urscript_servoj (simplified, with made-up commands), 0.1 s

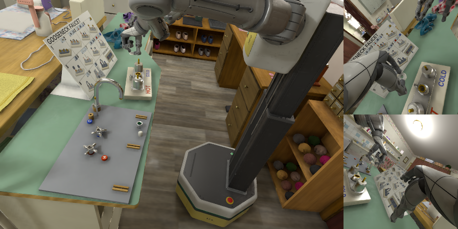R joints 59 66 -87 87 21 31 51, 698 -210 1031, 27 55 -79, 35 70 62, 104, tips 9 -10 133, 25 112 135, 6 113 135, -11 113 131. L joints 91 48 -108 118 38 -52 96, 631 54 1021, 0 0 -100, -95 32 0, 9, tips 17 -33 122, 18 -70 123, 7 -48 70, -11 -46 62. Torso joints 814. Base. Camera 266 935 1479, 11 -75 -66, -96 -25 12
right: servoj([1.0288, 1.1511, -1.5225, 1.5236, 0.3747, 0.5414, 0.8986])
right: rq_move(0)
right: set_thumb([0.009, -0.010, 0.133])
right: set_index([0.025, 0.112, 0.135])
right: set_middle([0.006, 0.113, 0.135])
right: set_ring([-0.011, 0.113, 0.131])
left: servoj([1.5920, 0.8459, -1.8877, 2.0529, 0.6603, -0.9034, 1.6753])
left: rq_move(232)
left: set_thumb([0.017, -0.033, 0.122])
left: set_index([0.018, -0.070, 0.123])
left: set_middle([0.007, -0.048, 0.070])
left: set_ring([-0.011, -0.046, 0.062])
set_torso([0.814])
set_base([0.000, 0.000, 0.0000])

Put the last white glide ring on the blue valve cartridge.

right: servoj([1.0300, 1.1529, -1.5223, 1.5259, 0.3745, 0.5408, 0.8999])
right: set_middle([0.007, 0.113, 0.135])
left: servoj([1.5899, 0.7105, -1.8725, 1.9716, 0.6620, -0.9056, 1.6860])
left: rq_move(255)
left: set_thumb([0.017, -0.038, 0.121])
left: set_index([0.019, -0.066, 0.122])
left: set_ring([-0.012, -0.046, 0.062])
set_torso([0.813])
